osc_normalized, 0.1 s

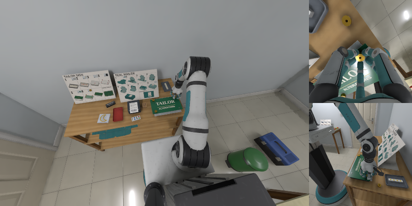R 622 -174 871, 0 0 -100, -100 9 0, 25, tips 0 -20 147, 18 -6 148, 13 18 147, -12 16 147, -20 -7 147. Base. Head -11 55. Camera 14 171 1713, 56 -11 -82, -20 -98 0

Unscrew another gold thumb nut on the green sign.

[0.000, -0.001, -0.003, -0.003, 0.000, 0.031, 0.75, 0.000, -0.015, 0.000, 0.006, -0.004, -0.001, -0.005, -0.007, 0.000, 0.000, 0.000, 0.000, 0.000, 0.000, 0.000, 0.000, 0.000, 0.000, 0.000, 0.000]
